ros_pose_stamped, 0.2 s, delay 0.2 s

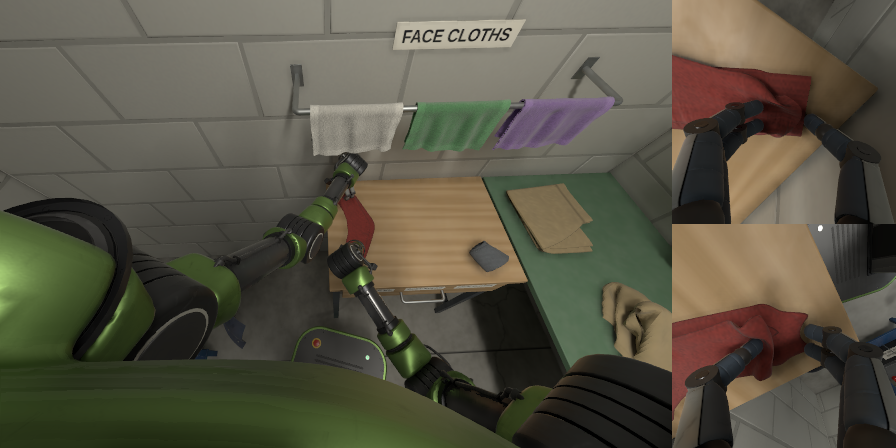R 394 41 823, -1 4 -100, -97 23 2, 45, tips 0 -32 145, 12 30 147, -12 30 146. L 719 133 824, 2 -5 -100, 75 66 -2, 45, tips 0 31 146, 12 -31 147, -12 -30 146. Base. Head 14 60. Camera 99 16 1637, 48 12 -87, 24 -97 0
right_pose: {position: {x: 0.3936, y: 0.0408, z: 0.8231}, orientation: {x: -0.618, y: 0.786, z: 0.019, w: 0.011}}
right_gripper: {position: 0.0452}
right_thumb: {thumb_x: 0.0000, thumb_y: -0.0322, thumb_z: 0.1452}
right_index: {index_x: 0.0115, index_y: 0.0301, index_z: 0.1466}
right_middle: {middle_x: -0.0115, middle_y: 0.0300, middle_z: 0.1464}
left_pose: {position: {x: 0.7188, y: 0.1335, z: 0.8242}, orientation: {x: 0.414, y: 0.910, z: -0.018, w: 0.017}}
left_gripper: {position: 0.0445}
left_thumb: {thumb_x: 0.0000, thumb_y: 0.0311, thumb_z: 0.1456}
left_index: {index_x: 0.0115, index_y: -0.0310, index_z: 0.1466}
left_middle: {middle_x: -0.0115, middle_y: -0.0301, middle_z: 0.1464}
base: {forward: 0.0000, left: 0.0000, turn_left: 0.000}
head: {pan: 0.243, tilt: 1.046}

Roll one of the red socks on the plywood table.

right_pose: {position: {x: 0.3758, y: 0.0441, z: 0.8225}, orientation: {x: -0.618, y: 0.786, z: 0.017, w: 0.005}}
right_gripper: {position: 0.0434}
right_thumb: {thumb_x: 0.0000, thumb_y: -0.0302, thumb_z: 0.1462}
right_index: {index_x: 0.0115, index_y: 0.0305, index_z: 0.1463}
right_middle: {middle_x: -0.0115, middle_y: 0.0302, middle_z: 0.1461}
left_pose: {position: {x: 0.7278, y: 0.1420, z: 0.8232}, orientation: {x: 0.414, y: 0.910, z: -0.015, w: 0.014}}
left_gripper: {position: 0.0437}
left_thumb: {thumb_x: 0.0000, thumb_y: 0.0310, thumb_z: 0.1456}
left_index: {index_x: 0.0115, index_y: -0.0304, index_z: 0.1465}
left_middle: {middle_x: -0.0115, middle_y: -0.0299, middle_z: 0.1464}
